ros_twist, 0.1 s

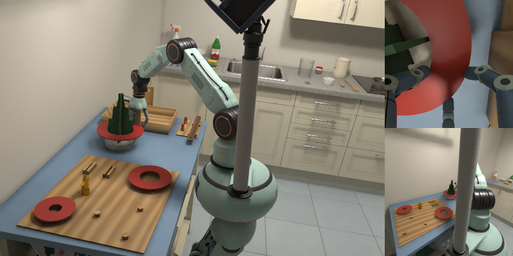R 488 -341 85, 5 5 -100, -52 -85 -7, 55, tips 0 -39 147, 29 15 146, -30 16 146. Base. Camera -31 1292 869, 12 -90 -42, -98 -18 10

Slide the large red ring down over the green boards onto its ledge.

twist: {linear: {x: 0.007, y: 0.005, z: -0.020}, angular: {x: 0.00, y: 0.00, z: 0.00}}
gripper: {position: 0.039}
thumb: {thumb_x: 0.000, thumb_y: 0.000, thumb_z: 0.000}
index: {index_x: 0.000, index_y: 0.000, index_z: 0.000}
middle: {middle_x: 0.000, middle_y: 0.000, middle_z: 0.000}
cmd_vel: {linear: {x: 0.000, y: 0.000}, angular: {z: 0.00}}
